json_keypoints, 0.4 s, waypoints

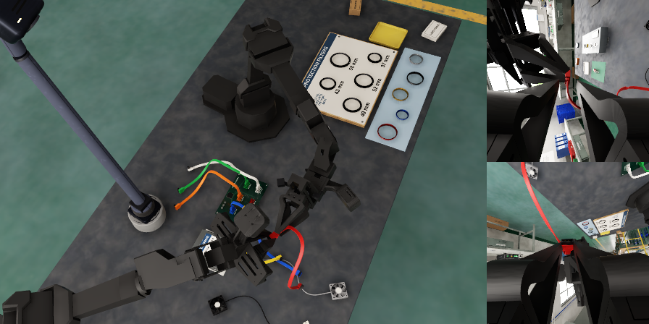R 415 22 336, 23 75 -62, -94 33 4, 13. L 426 50 331, 4 -96 -28, 6 28 -96, 22. Camera 643 -285 1234, -35 40 -85, 82 57 -7
{"right": {"points": [387.1, -68.4, 409.7, 430.9, 16.2, 334.9, 399.4, 27.2, 336.3]}, "left": {"points": [421.9, 165.4, 364.2, 427.4, 56.0, 311.0, 425.1, 44.4, 350.8]}}

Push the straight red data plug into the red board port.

{"right": {"points": [387.2, -68.3, 409.6, 426.3, 17.9, 335.0, 404.2, 25.6, 336.0]}, "left": {"points": [422.2, 164.5, 364.1, 427.6, 55.0, 310.9, 425.2, 43.5, 350.6]}}
